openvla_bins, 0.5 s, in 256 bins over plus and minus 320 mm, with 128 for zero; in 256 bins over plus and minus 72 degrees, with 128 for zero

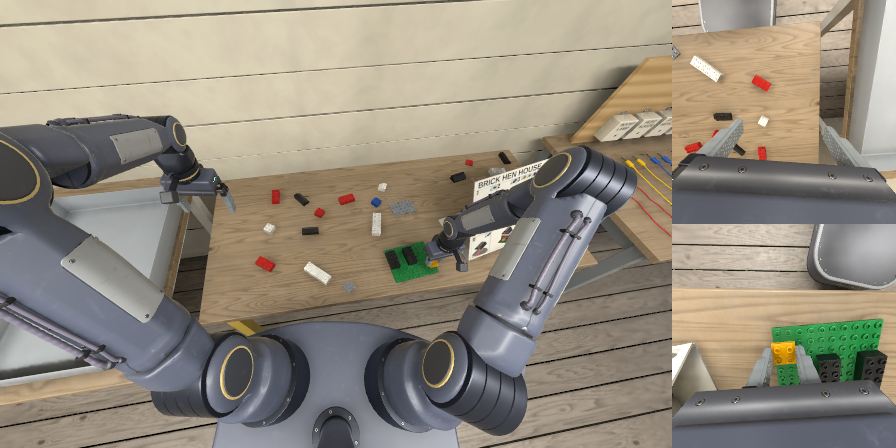R 339 129 872, 0 55 83, -97 21 -14, 31. L -333 -44 661, 0 55 83, -100 -2 1, 110. Base. Camera 835, 0 -55 -83

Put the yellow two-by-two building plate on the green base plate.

128 130 131 128 128 128 0 128 128 128 128 128 128 255 128 128 128
